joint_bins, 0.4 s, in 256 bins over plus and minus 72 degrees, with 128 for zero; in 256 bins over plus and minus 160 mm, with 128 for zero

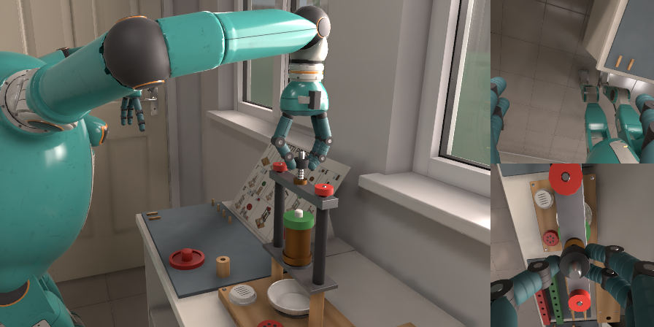R joints 78 104 -60 85 -75 98 -162, 394 -552 329, -2 0 -100, 97 -25 -2, 21, tips 0 -19 145, 12 21 146, -12 18 146. L joints 87 80 -57 127 -75 95 -22, 358 234 287, 0 0 -100, 0 -100 0, 126, tips 0 75 145, 12 -74 147, -12 -74 147. Torso joints 473. Base. Camera -101 -1084 521, 55 79 -27, 82 -57 1

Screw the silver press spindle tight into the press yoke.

126 128 129 128 128 127 210 12 128 130 127 128 126 128 128 126 127 128 128 128 128 128 128 128 255 128 128 128 128 128 128 128 128 128 128 128 128 128
